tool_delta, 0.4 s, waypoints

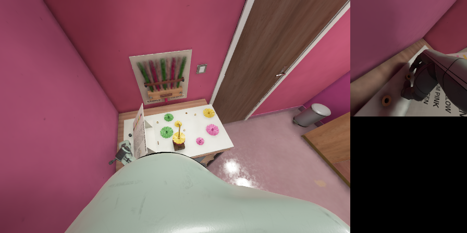R -402 966 322, 0 100 -1, -47 0 88, 19, tips 22 30 128, 23 82 130, 8 53 89, -14 48 80. Base. Head -14 55. Camera 998, 0 82 57, 100 0 0

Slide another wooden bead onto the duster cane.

R494507510499500500499t500501500i500499500m500500500r500500499 B500500500 E500500
